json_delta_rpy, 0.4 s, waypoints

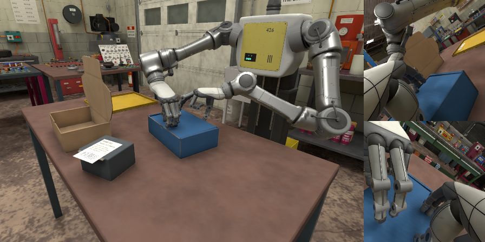R 689 -24 90, 0 3 -100, 17 98 3, 44, tips 14 21 133, 24 81 136, 7 81 135, -11 82 132. L 580 -14 96, 34 -33 -88, -63 62 -48, 93, tips 10 3 134, 25 -105 135, 7 -105 135, -11 -43 71. Base. Camera 1142 535 383, -63 -68 -38, -74 68 1

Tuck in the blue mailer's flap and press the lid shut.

{"right": {"position": {"x": -0.2, "y": -0.4, "z": -4.4}, "rotation": {"roll": 0.1, "pitch": 0.0, "yaw": 0.0}, "grip": 0.41, "thumb": {"thumb_x": -0.2, "thumb_y": 0.3, "thumb_z": 0.3}, "index": {"index_x": 0.0, "index_y": -0.1, "index_z": 0.0}, "middle": {"middle_x": 0.0, "middle_y": 0.1, "middle_z": 0.0}, "ring": {"ring_x": 0.0, "ring_y": 0.4, "ring_z": 0.0}}, "left": {"position": {"x": 2.9, "y": 29.6, "z": 55.2}, "thumb": {"thumb_x": 0.3, "thumb_y": 0.6, "thumb_z": 0.0}, "index": {"index_x": -0.1, "index_y": 0.9, "index_z": -0.1}, "middle": {"middle_x": -0.1, "middle_y": 0.6, "middle_z": 0.0}, "ring": {"ring_x": 0.0, "ring_y": 0.0, "ring_z": 0.1}}}
